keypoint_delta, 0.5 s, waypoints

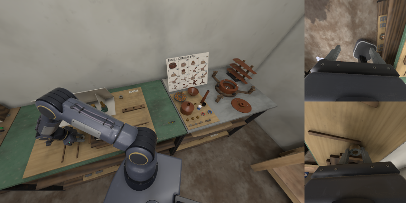R -482 758 282, 27 94 20, -60 0 80, 36. L -543 469 -356, 1 100 1, -3 -1 100, 92. Base. Head -76 52. Camera 793, 0 78 62, 100 0 0

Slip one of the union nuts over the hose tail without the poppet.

R546314525467501539504502475 L500500500 B500500500
